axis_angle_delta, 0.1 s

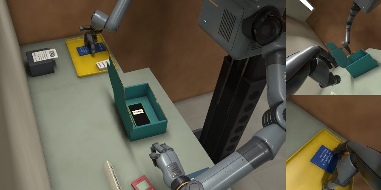R 507 -511 38, 11 14 -98, -1 -99 -15, 86, tips 16 -4 123, 28 97 125, 6 100 124, -13 40 67. L 522 320 155, 5 -71 -71, -5 70 -71, 30, tips 17 -24 124, 26 -70 125, 6 -70 125, -13 -40 67. Base. Camera 837 774 979, -33 -63 -70, -91 42 5

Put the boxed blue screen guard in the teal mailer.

right position: -0.2 -0.3 1.4; rotation: -0.72 0.69 0.00 1.8; gripper: 8.7; thumb: 0.0 0.0 0.0; index: 0.0 0.1 0.0; middle: 0.0 -0.1 0.0; ring: 0.0 -0.1 0.0
left position: 0.0 0.0 0.0; gripper: 3.0; thumb: 0.0 0.0 0.0; index: 0.0 0.0 0.0; middle: 0.0 0.0 0.0; ring: 0.0 0.0 0.0
base: 0.0 0.0 0.0
